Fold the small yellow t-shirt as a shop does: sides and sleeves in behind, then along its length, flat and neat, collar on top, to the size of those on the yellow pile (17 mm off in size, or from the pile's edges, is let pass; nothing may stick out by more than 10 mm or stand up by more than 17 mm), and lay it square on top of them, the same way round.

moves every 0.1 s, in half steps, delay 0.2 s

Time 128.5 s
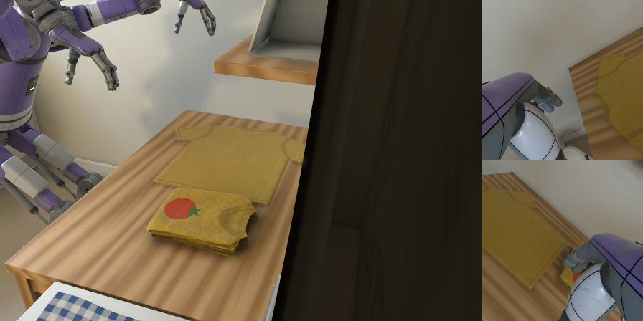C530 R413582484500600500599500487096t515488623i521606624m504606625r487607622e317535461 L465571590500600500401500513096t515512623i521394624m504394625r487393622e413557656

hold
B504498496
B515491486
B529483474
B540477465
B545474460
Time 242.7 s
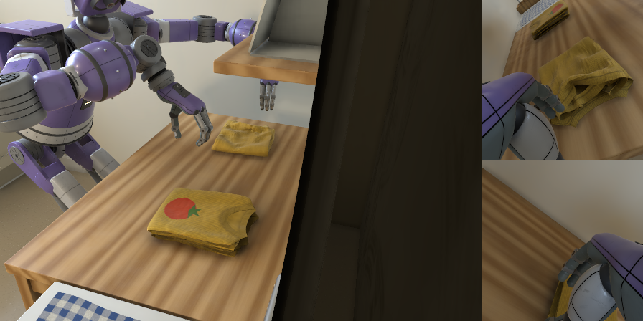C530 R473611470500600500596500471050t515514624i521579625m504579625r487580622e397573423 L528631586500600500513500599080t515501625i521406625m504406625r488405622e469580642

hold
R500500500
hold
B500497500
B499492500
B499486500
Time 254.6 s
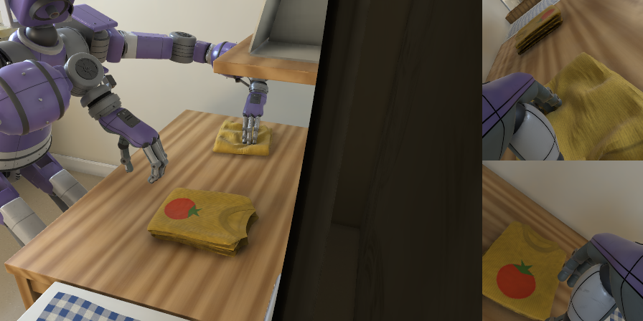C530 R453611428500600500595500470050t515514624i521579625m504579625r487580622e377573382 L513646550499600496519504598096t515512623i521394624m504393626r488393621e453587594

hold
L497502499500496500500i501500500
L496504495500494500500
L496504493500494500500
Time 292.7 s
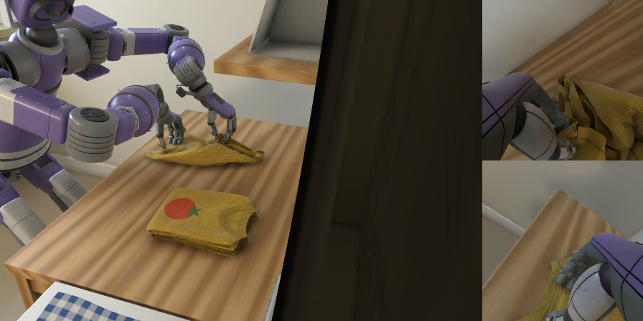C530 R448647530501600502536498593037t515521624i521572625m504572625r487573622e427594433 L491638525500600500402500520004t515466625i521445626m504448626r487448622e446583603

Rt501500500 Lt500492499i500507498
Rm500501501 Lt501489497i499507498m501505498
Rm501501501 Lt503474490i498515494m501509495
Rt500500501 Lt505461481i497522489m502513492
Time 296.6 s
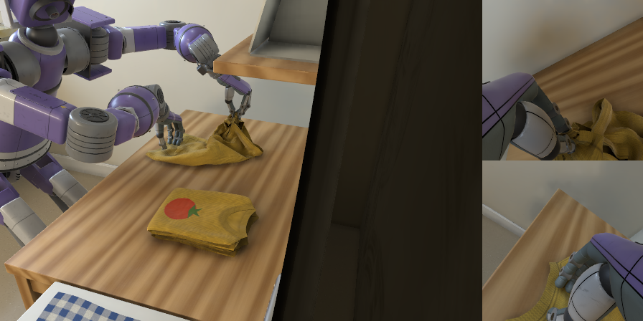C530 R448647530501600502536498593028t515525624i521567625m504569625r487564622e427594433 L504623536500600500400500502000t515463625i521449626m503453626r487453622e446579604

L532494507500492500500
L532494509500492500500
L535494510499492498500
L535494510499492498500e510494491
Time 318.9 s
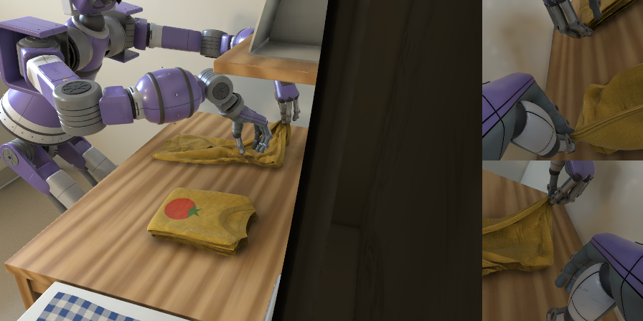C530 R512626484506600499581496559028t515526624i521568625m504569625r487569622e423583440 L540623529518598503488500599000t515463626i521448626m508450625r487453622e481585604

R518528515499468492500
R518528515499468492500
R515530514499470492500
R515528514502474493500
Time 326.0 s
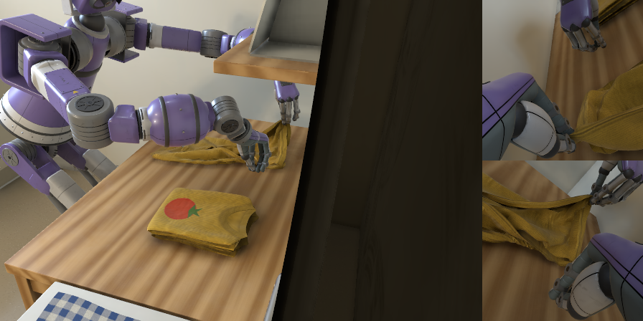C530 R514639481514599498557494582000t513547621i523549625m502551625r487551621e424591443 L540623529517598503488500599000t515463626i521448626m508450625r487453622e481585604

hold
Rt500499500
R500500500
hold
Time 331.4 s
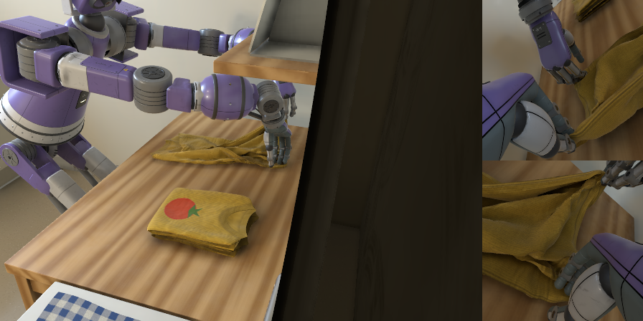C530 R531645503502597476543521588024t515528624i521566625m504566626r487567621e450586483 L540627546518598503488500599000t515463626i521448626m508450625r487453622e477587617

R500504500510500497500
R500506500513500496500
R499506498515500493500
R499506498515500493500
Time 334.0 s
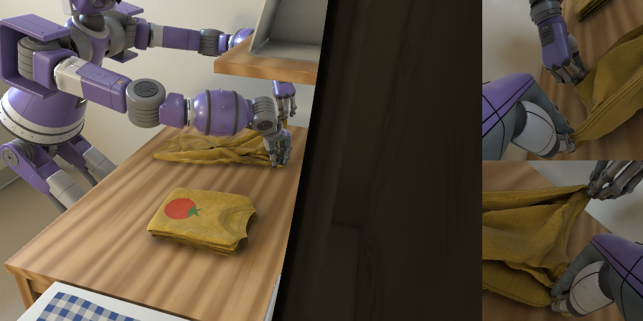C530 R532647506511599499544496590000t514539626i521552626m504551626r487551621e447593476 L540627546518598503488500599000t515463626i521448626m508450625r487453622e477587617

Rt503526489i498487494m501492495
Rt505539480i498480490m501488493
Rt505539479i498478489m501487493r500499500
hold
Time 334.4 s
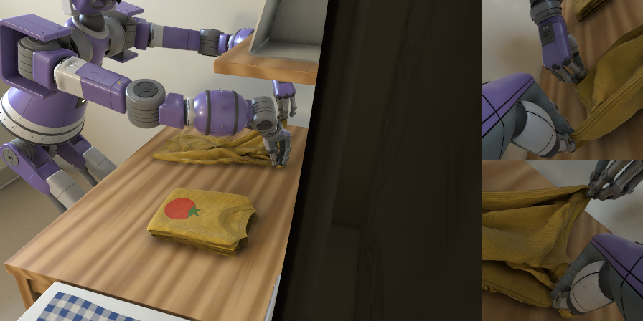C530 R532647506511599499544496590000t514545624i520551625m505548625r488547621e447593475 L540627546518598503488500599000t515463626i521448626m508450625r487453622e477587617

hold
R499500498
R499498496
R498494492500502500500
R496490489
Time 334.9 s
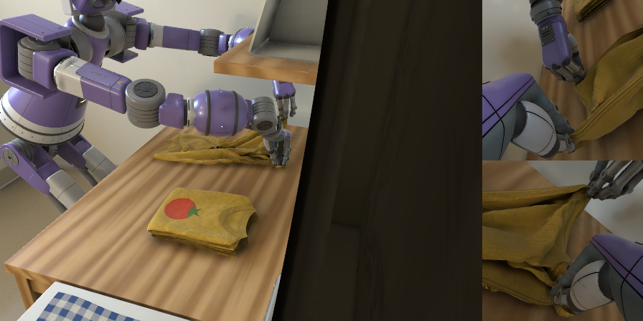C530 R532647505511599499544496590000t515547624i522552626m507549625r488547621e447593475 L540627546518598503488500599000t515463626i521448626m508450625r487453622e477587617

R495488485499502498500e492490475
R493484485
R493484483500502500500
R495486485500502500500
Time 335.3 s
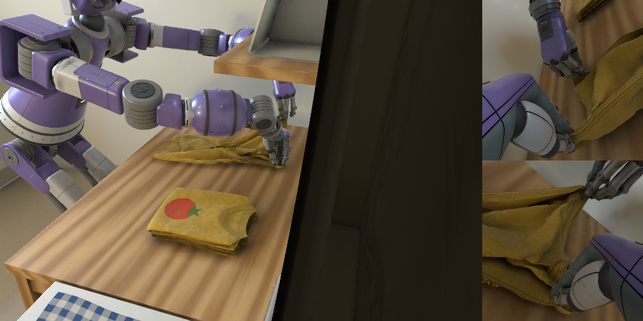C530 R531645503511599498545496589000t515547624i522552626m507549625r488547621e445591470 L540627546518598503488500599000t515463626i521448626m508450625r487453622e477587617

R495486485499502498500
R496488487499502498500
R497492490500502500500t501507497i498492497m497499498r500504500
R498494494
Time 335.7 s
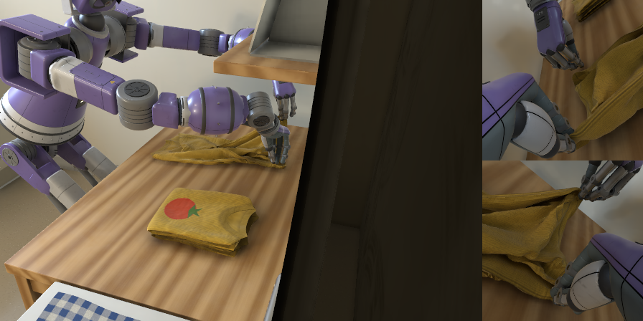C530 R530642499512599498546496588000t515547624i522552626m507549625r488547621e443590466 L540627546517598503488500599000t515463626i521448626m508450625r487453622e477587617

Ri499492497
Rt502510496i499491497m500498499
Rt502509496i500493497
Rt501504498i499495498m500499500
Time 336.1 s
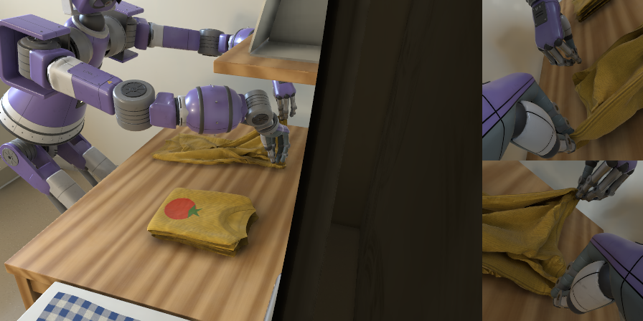C530 R529641498512599498547496588000t514545624i522552626m504549624r488550621e443590465 L540627546517598503488500599000t515463626i521448626m508450625r487453622e477587617

Rt500499499i500499499m500501500
Rt500499499i500501500
Rt500501499
Rt501504499i500501500
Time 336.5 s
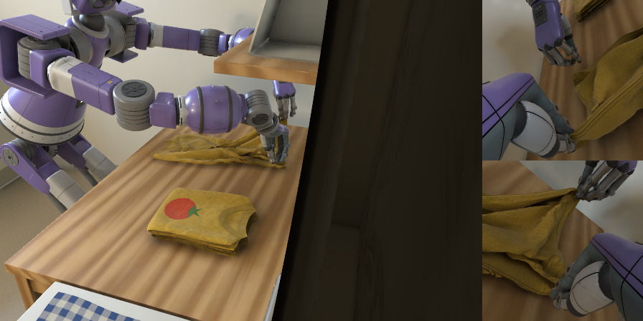C530 R529641498512599498547496588000t514542624i521550625m504549625r488551621e443590465 L540627546518598503488500599000t515463626i521448626m508450625r487453622e477587617

Rt501505498m500499500
R500500500498500501500t501501500i501505501m500503501r500504501
R500500500497500503500t501490500i501513502m500512501r500509500
R500500500496500506500t501482500i502521501m500516500r500519501
R500502500492500509500t501482500i500520500m500512499r500514500
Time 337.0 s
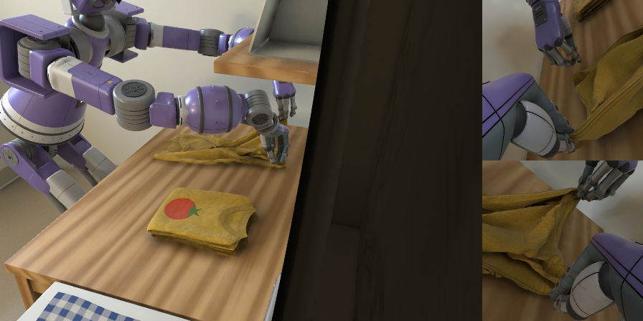C530 R529641498512599497547497588000t513541624i522550625m504552625r488553622e443589466 L540627546518598503488500599000t515463626i521448626m508450625r487453622e477587617

R500502500490500509500i500514499m500511500
R498502501489500510500i499507499r500505499
R498504501489502512500
R498504501491502511500
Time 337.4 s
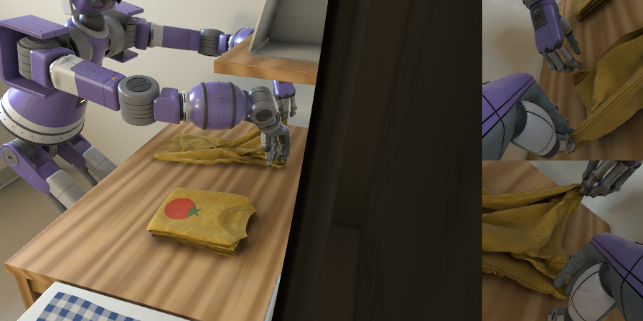C530 R529641498506599491547505588032t514523624i522570626m504568625r488568622e446587470 L540627546518598503488500599000t515463626i521448626m508450625r487453622e477587617

R498504501494500508500
R500506500496500506500t501501501i499499500
R501508502
R501512504499500503500t501501500i500499499
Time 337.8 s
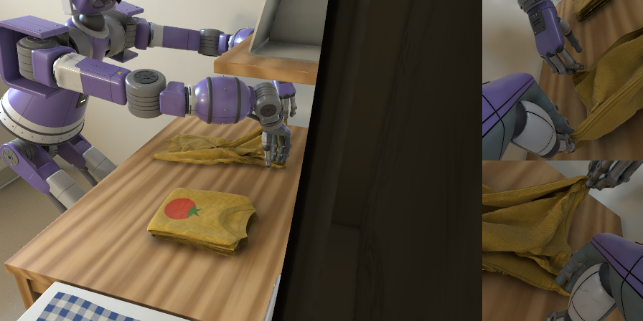C530 R528642498498599486547514587035t514521624i522572626m504571625r488571621e448586476 L540627546518598503488500599000t515463626i521448626m508450625r487453622e477587617

R503516503
R504518507
R502514508
R502512506
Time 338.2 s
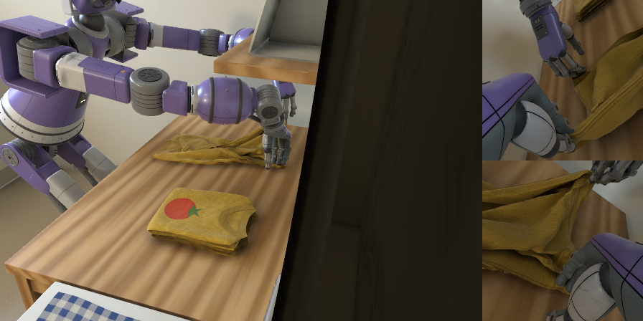C530 R529645499497599485547515587033t515523624i521570625m504571625r488571621e450586481 L540627546518598503488499599000t515463626i521448626m508450625r487453622e477587617

hold
R500504500
R499504496i500502501
R497504490
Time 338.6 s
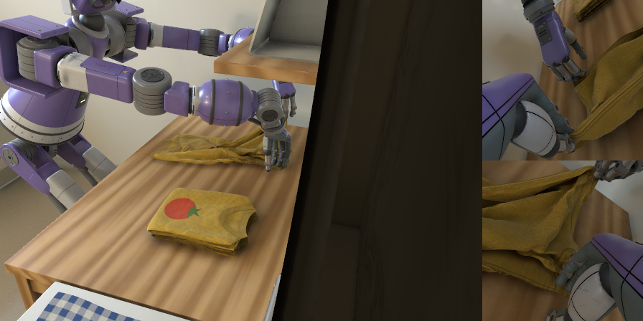C530 R529647500497599485547515587033t515523624i521569625m504570625r488571621e450587482 L540627546518598503488500599000t515463626i521448626m508450625r487453622e477587617

R493504485
R492504482i499501501
R491506478
R488506475
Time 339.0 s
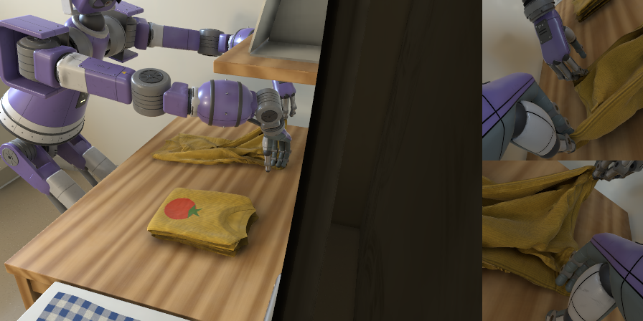C530 R528646498497599485547515587034t515523624i521571625m504571625r488571621e449587478 L540627546518598503488500599000t515463626i521448626m508450625r487453622e477587617

R485506473
R485506471
R486506471i501500500
R486506471i501499499
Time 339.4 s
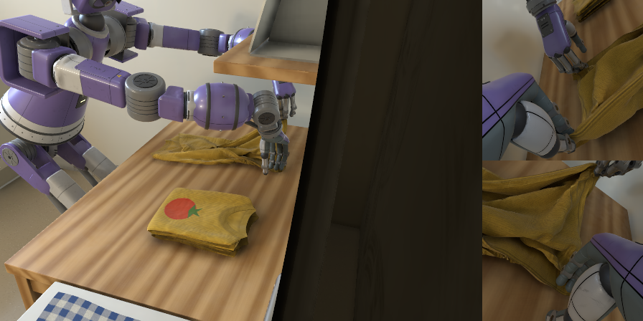C530 R526646493497599485547514587034t515523624i520572626m504571626r488571621e446588472 L540627546518598503488500599000t515463626i521448626m508450625r487453622e477587617

R485506473
R486506475
R489504478
R489504480
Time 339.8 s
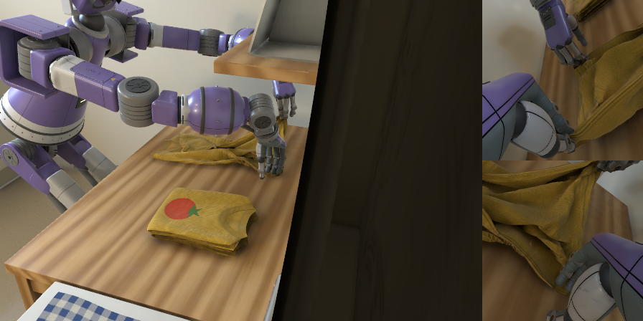C530 R523646488497599485547515587034t515523624i521571625m504571626r488571621e443589466 L540627546518598503488500599000t515463626i521448626m508450625r487453622e477587617

R493504483e494494487
R494504489
R498504492
hold
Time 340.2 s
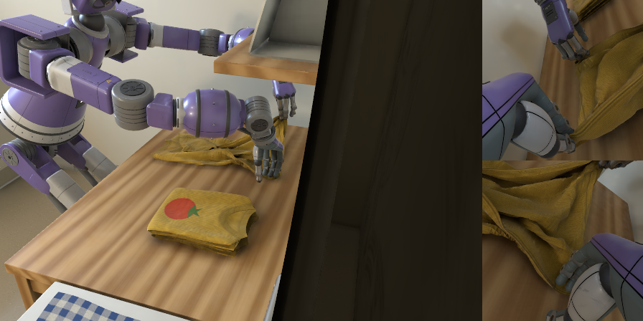C530 R522646484497599485547515587034t515523624i521571625m504571626r488571621e442588464 L540627546518598503488500599000t515463626i521448626m508450625r487453622e477587617

hold
hold
R499500498
R500496500502500499500 L501500497
R501492502504500499500i499500501 L501502496
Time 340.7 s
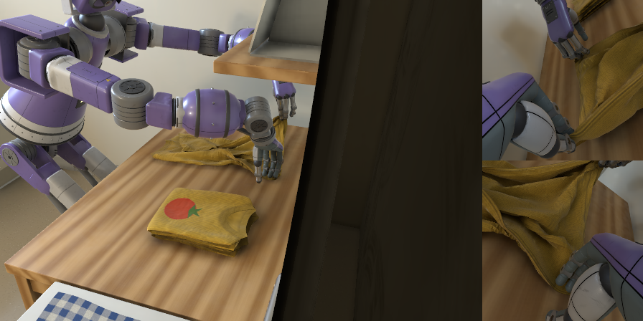C530 R522646484497599485547515587034t515523624i521571625m504571626r488571621e442588463 L540627546518598503488500599000t515463626i521448626m508450625r487453622e477587617

R501488502504500499500 L500502494
R503488503504500499500 L500502494
R504490505505500496500 L502502493
R506494511505500496500i501500499 L501504491
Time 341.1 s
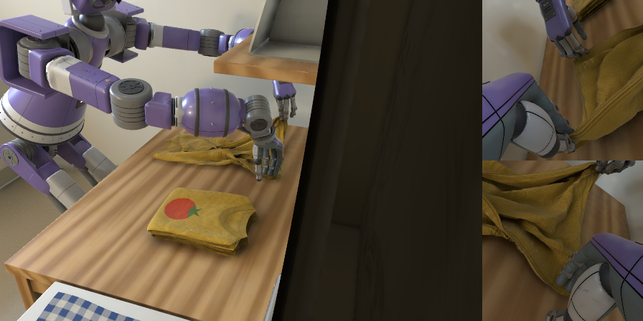C530 R522644484498599488547512588034t515523624i520571626m504571626r488571621e442588463 L540627545517598503488500599000t515463626i521448626m508450625r487453622e477587616

R509498514506500498500 L501504489
R511500522508500498500 L501504489
R512500525508500498500 L501504489
R511500522506500498500 L501502489
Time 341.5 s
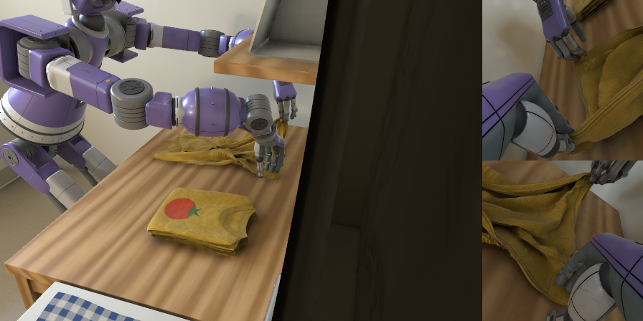C530 R524644488500600493547507588034t515523624i521571625m504571626r488571621e443589464 L540628543517598503488500599000t515463626i521448626m508450625r487453622e478588615

R510502518504500499500 L501504489
R506504511504500499500 L503504491
R502506506 L501504489
R503510501501500497500 L501502489
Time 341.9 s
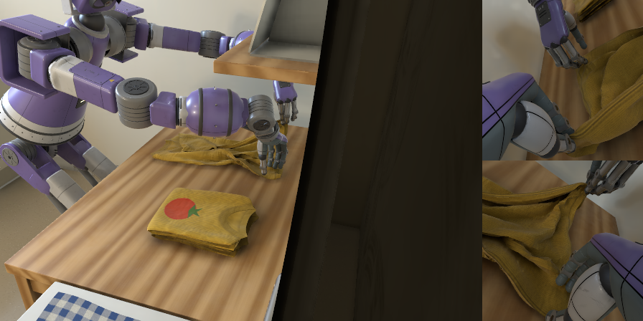C530 R526644492501600496547503588034t515523624i521571625m504571626r488571621e444589467 L541629540517598503488499599000t515463626i521448626m508450625r487453622e478588613

R503512501503500497500 L501502491
R500514500 L500502494
R500512500 L500502494
R500508500
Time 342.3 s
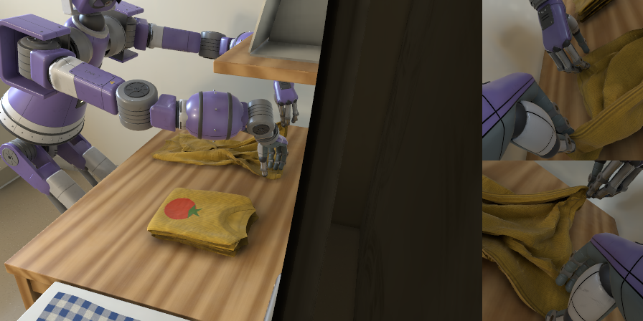C530 R526646492502600498547501588034t515523624i521571625m504571626r488571621e444591468 L541629538517598503488500599000t515463626i521448626m508450625r487453622e479588611

R501506502
R500506500
hold
hold
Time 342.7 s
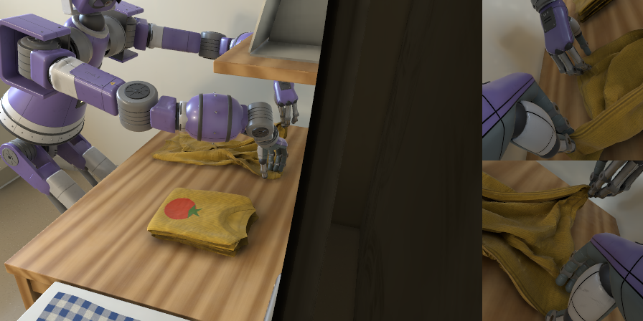C530 R526647492503600498547500588033t515523624i521570625m504570625r488571621e444592468 L541629538518598503488500599000t515463626i521448626m508450625r487453622e479588611

Rt500504500i500497500m500496500r500495500
R500504500
Rt500504500m500496500
Rt500504500i500497500m500496500r500495500
Rm500496500
Rt500503500i500497500r500496500
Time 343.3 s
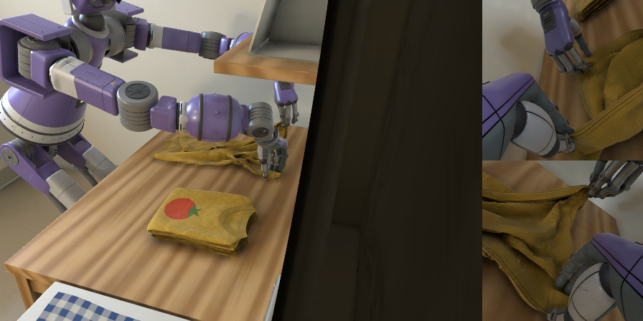C530 R526647493503600498547500588026t515527624i521568625m504566625r488566621e444592468 L541630538518598503488500599000t515463626i521448626m508450625r487453622e479588611

Rt500503500i500497500m500496500r500495500
Rt500504500
Ri500497500m500496500r500495500
Rt499504500i500497500m500496500r500495500
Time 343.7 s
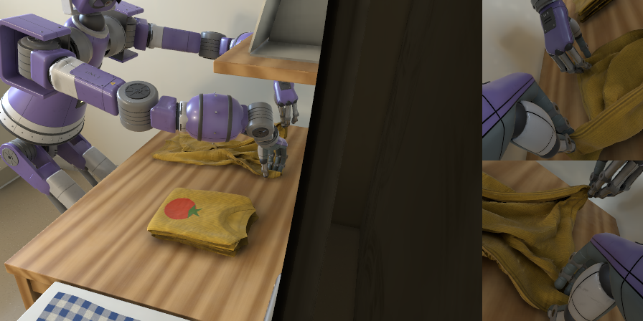C530 R526647493503600498547500588018t516530624i521564625m504562625r488561621e444592468 L541630538518598503488500599000t515463626i521448626m508450625r487453622e479588611

Rt499504500r500495500
Ri500497500m500496500r500495500
Rt500504500i500497501m500496501r500495500
Rt500504500r500495500
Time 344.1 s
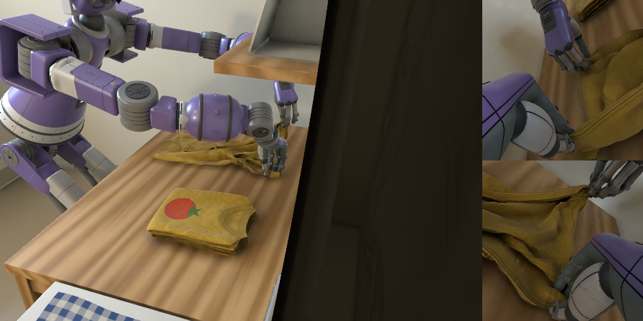C530 R526647493503600498547500588010t515535624i521561625m504558625r488555622e444592468 L541630538518598503488500599000t515463626i521448626m508450625r487453622e479588611

Rt500505500i500496500m500496500r500495500
Rt500505500i500494500m500495500r500496500
Rt500506500i500494500m500495500
Rt500507500i500494500m500495500
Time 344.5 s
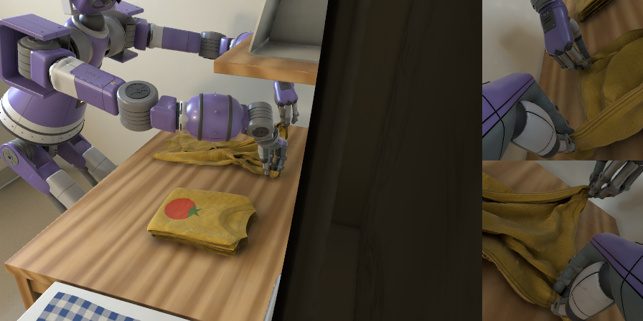C530 R526647493503600498547500588004t515538625i521558626m504554625r487549622e444592468 L541629538518598503488500599000t515463626i521448626m508450625r487453622e479588611

Ri500493499m500494499
Rt501504499i500492498m500498499
Rt501513496m501495497
Rt503528489i498485494m501491495
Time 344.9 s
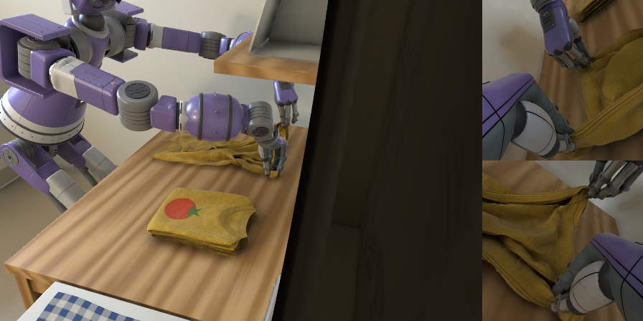C530 R526647493503600498547500588000t514538626i522554627m503551627r488547622e444591468 L541629538518598503488500599000t515463626i521448626m508450625r487453622e479588611

Rt505541480i497479489m501487493
Rt505544477i497476488m501486493
hold
hold
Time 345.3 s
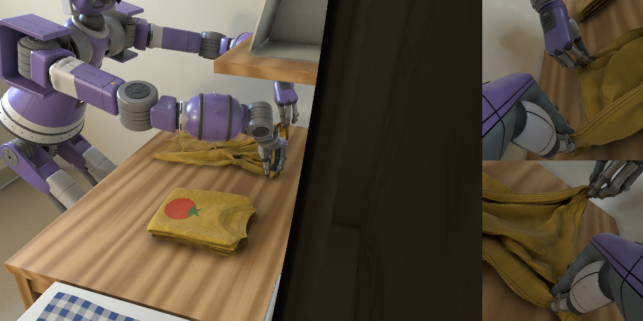C530 R526647493503600498547500588000t515540626i521553626m503550626r488547622e444591468 L541629538518598503488500599000t515463626i521448626m508450625r487453622e479588611

R500506500
hold
hold
hold
R501506502
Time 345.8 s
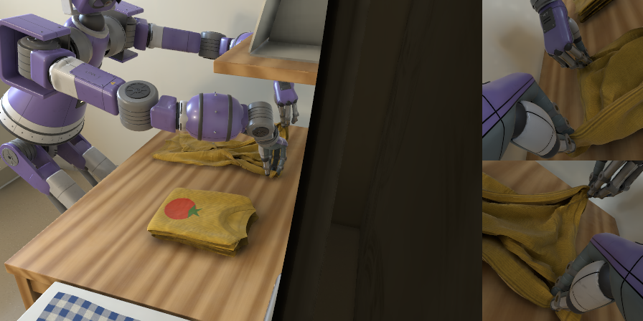C530 R526647493503600498547500588000t515540626i522553626m506551626r488547622e444591468 L541629538518598503488500599000t515463626i521448626m508450625r487453622e479588611

hold
hold
hold
R501506502
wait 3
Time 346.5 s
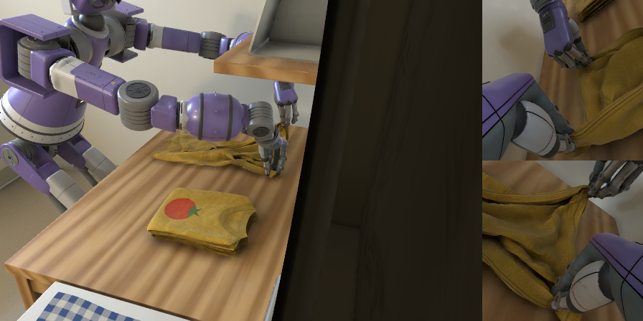C530 R527647493503600498547500588000t515540626i522553626m506551626r488547622e444591469 L541629538518598503488500599000t515463626i521448626m508450625r487453622e479588611

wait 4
R497504499500500500500
R497500497500502500500
R496494493499502498500
R494488489499502496500
R494482487499504496500 L499500498
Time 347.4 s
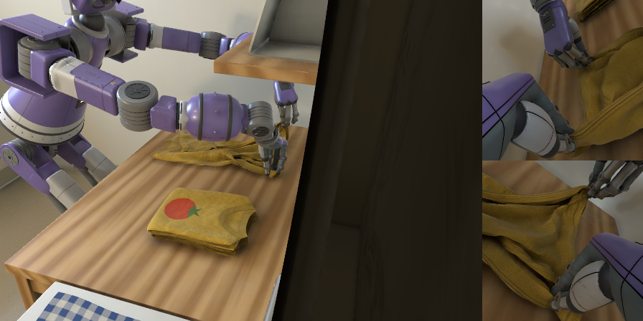C530 R526647493503600498548500588000t515540626i522553626m506551626r488547622e443592467 L541630538517598503488500599000t515463626i521448626m508450625r487453622e479588611

R493480485501504496500
R493478483501504496500
R493476483499504496500
R493476483499504496500e482484470
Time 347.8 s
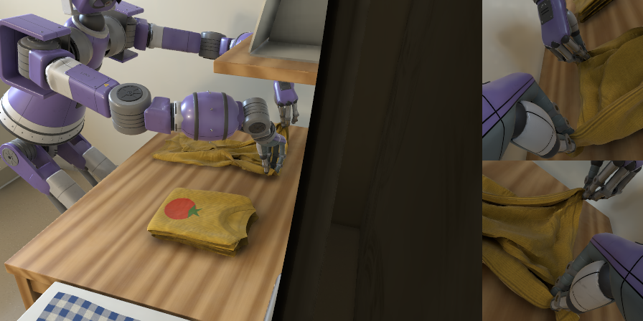C530 R525643490506600498550499587000t515540626i522553626m506551626r488547622e440591460 L541630538518598503488500599000t515463626i521448626m508450625r487453622e479588610

R493478485499504496500
R494482487499504496500
R494484489499504496500
R495488491
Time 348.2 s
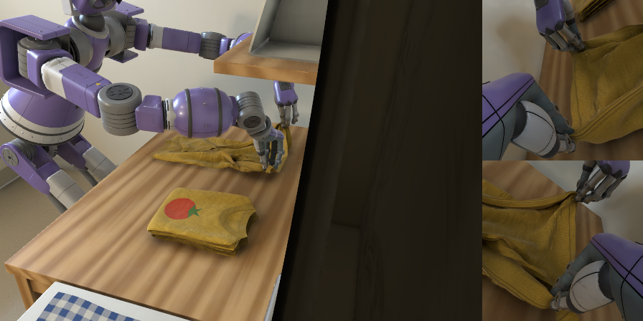C530 R524638486509599496553498585000t515540626i522553626m506551626r488547622e436588455 L541630538517598503488500599000t515463626i521448626m508450625r487453622e479588610

R498492494
hold
R500500500499500498500
hold
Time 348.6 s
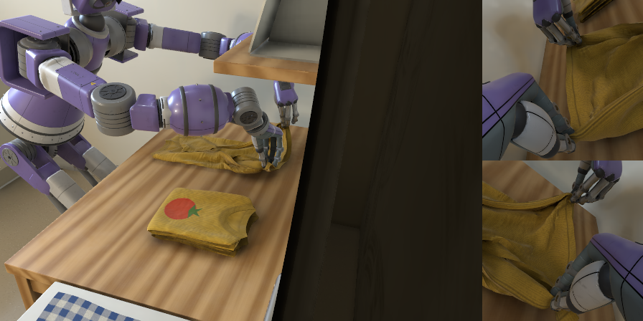C530 R523636485511599495554498584000t515540626i522553626m506551626r488547622e435587453 L541630538518598503488500599000t515463626i521448626m508450625r487453622e479588610

hold
hold
hold
R500500500
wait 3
R499498498
R499496496 L500498500
R498494494500502500500 L502496499
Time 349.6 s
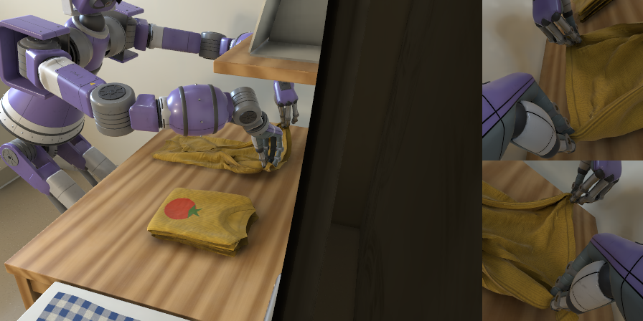C530 R523636485511599495554498584000t515540626i522553626m506551626r488547622e435588452 L541630538518598503488500599000t515463626i521448626m508450625r487453622e479588610

R496494493 L502496499
R494492489498502501500 L502496499
R493488485 L501494497
R493486485 L501494497
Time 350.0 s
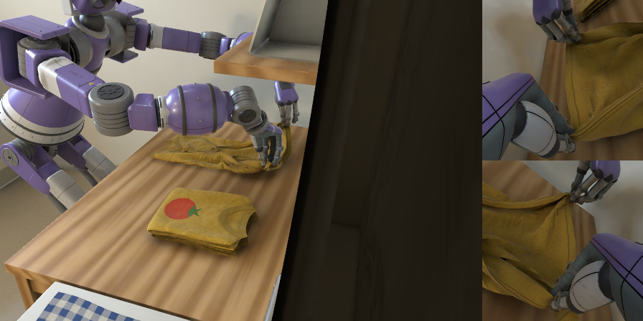C530 R522635483511599495555498584000t515540626i522553626m506551626r488547622e434587451 L541629538517598503488499599000t515463626i521448626m508450625r487453622e479588610

R493486485499502498500 L499494498
R495486483 L500494500
R495486483497502499500 L502494499
R493486485498502501500 L502494499
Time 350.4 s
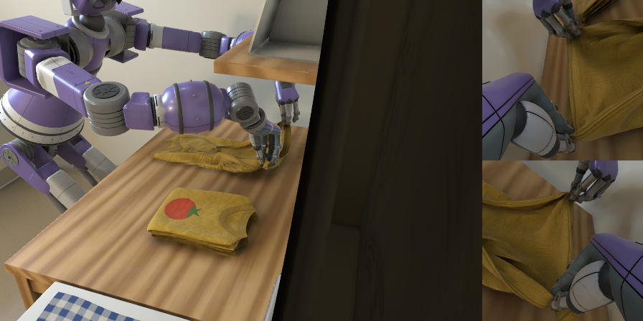C530 R521632480512599494556499583000t515540626i522553626m506551626r488547622e432586448 L541628537518598503488500599000t515463626i521448626m508450625r487453622e479587610

R493486483498502501500 L501494497
R493488483 L502494499
R494490487500502500500 L502494499
R494490489 L502494499
